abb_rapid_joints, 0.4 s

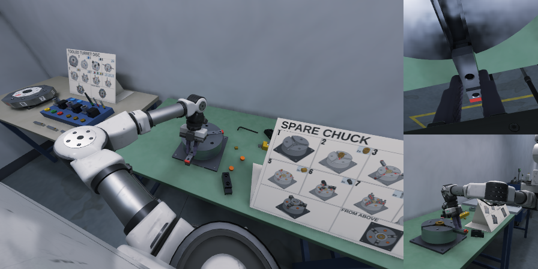R joints -80 103 94 107 70 100 153, 597 213 124, -35 0 -94, 1 -100 0, 22. Torso joints 670. Base. Camera 247 29 615, 67 25 -70, 35 -94 0
MoveAbsJ [-79.6,102.5,94.5,107.1,70.3,100.4,153.2], vmax, fine, tool0;
g_MoveTo 21.8;
Set_torso [670.0];
Set_base [0.0,0.0,0.0];

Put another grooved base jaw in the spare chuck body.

MoveAbsJ [-74.7,102.9,95.7,100.7,69.8,100.7,155.0], vmax, fine, tool0;
g_MoveTo 0.2;
Set_torso [669.0];
Set_base [0.1,0.0,0.0];
